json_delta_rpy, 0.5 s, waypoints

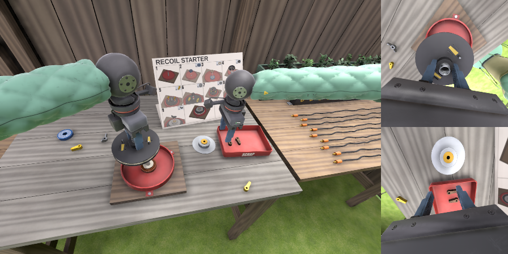R 709 -82 93, 0 0 -100, 100 -1 0, 56. L 651 239 170, 0 0 -100, -86 -50 0, 38. Base. Camera 302 167 560, 69 -18 -70, -20 -98 6

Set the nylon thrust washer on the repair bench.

{"right": {"position": {"x": -37.5, "y": 198.0, "z": 51.9}, "rotation": {"roll": 0.0, "pitch": 0.1, "yaw": 0.0}}, "left": {"position": {"x": 1.6, "y": 166.7, "z": -76.2}, "rotation": {"roll": -0.1, "pitch": 0.1, "yaw": 0.1}, "grip": 0.00}, "base": {"forward": 0.0, "left": -0.1, "turn_left": -0.1}}
